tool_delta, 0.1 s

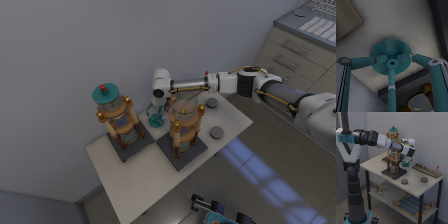R -104 810 497, -18 97 -14, -39 -20 -90, 21, tips 0 -17 198, 15 9 198, -15 8 199. Base. Camera 835, -3 83 56, 100 4 0

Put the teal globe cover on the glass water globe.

R500501497500500500485t500506498i491495496m508495497 B500500500
